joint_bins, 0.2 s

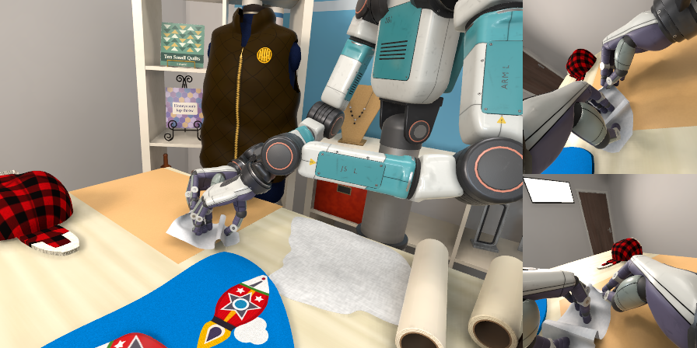R joints 15 10 -46 77 -32 -12 105, 520 102 821, 30 77 -57, 95 -17 27, 0, tips 15 46 121, 21 53 121, 3 50 124, -13 48 120, -28 50 106. L joints 3 26 -23 103 19 -51 9, 467 153 796, 8 -4 -100, -94 32 -9, 29, tips 16 -31 119, 21 -73 123, 5 -79 122, -13 -84 119, -28 -85 105. Torso joints 502. Camera 481 741 1122, -15 -93 -32, -99 14 6

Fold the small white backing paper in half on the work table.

124 125 133 128 120 131 125 0 128 128 128 128 128 128 128 128 128 128 128 128 128 128 128 136 127 125 123 132 113 128 107 128 130 129 128 128 128 127 128 129 128 132 128 128 131 129 128
